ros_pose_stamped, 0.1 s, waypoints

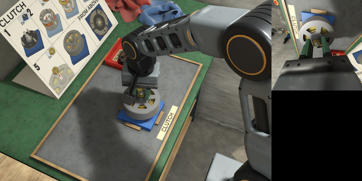R 428 -152 114, 1 -1 -100, 95 32 0, 28. Base. Camera 180 355 822, 29 -56 -78, -90 -44 -2
pose: {position: {x: 0.4278, y: -0.1523, z: 0.1136}, orientation: {x: 0.583, y: 0.813, z: -0.001, w: 0.005}}
gripper: {position: 0.0281}
base: {forward: 0.0000, left: 0.0000, turn_left: 0.000}

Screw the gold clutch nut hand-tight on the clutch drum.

pose: {position: {x: 0.4272, y: -0.1526, z: 0.1130}, orientation: {x: 0.583, y: 0.813, z: 0.000, w: 0.005}}
gripper: {position: 0.0001}
base: {forward: 0.0004, left: 0.0000, turn_left: 0.000}
